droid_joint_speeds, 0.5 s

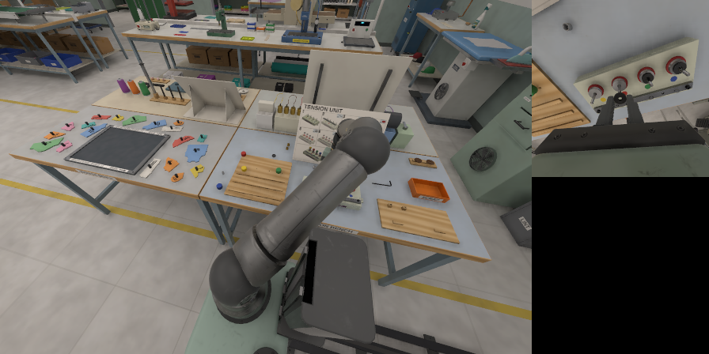R joints 134 53 35 78 151 -73 -169, -190 -516 105, 7 25 -97, -97 25 0, 22. Torso joints 509. Base. Camera -48 75 736, 16 -62 -77, -97 -25 0

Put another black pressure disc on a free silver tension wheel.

[0.00, 0.01, 0.00, 0.01, -0.01, 0.01, 0.01, 0.85, 0.000, 0.000, 0.000, 0.000]
